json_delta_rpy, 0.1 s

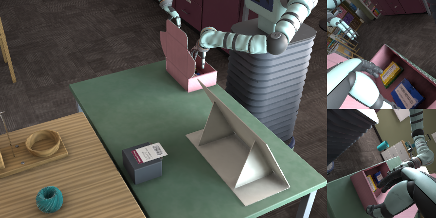R 464 -202 975, 15 12 -98, -29 96 7, 39, tips 13 13 105, 18 65 105, 3 65 105. L 464 58 913, 2 -1 -100, 3 100 -1, 76, tips 13 5 105, 18 -83 106, 3 -84 105. Base. Camera 1384 1523 1901, -36 -72 -59, -89 45 0

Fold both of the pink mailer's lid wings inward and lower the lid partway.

{"right": {"position": {"x": 9.0, "y": 1.2, "z": 5.4}, "rotation": {"roll": 1.4, "pitch": -2.6, "yaw": 4.4}, "grip": 0.43, "thumb": {"thumb_x": -1.0, "thumb_y": -4.9, "thumb_z": 1.0}, "index": {"index_x": 0.0, "index_y": 0.2, "index_z": 1.0}, "middle": {"middle_x": 0.0, "middle_y": -2.0, "middle_z": 1.0}}, "left": {"position": {"x": -1.2, "y": 18.6, "z": 11.0}, "rotation": {"roll": -1.0, "pitch": -2.4, "yaw": -4.2}, "grip": 0.68, "thumb": {"thumb_x": 0.0, "thumb_y": -3.8, "thumb_z": 0.1}, "index": {"index_x": 0.0, "index_y": 3.7, "index_z": 0.1}, "middle": {"middle_x": 0.0, "middle_y": 4.3, "middle_z": 0.0}}}
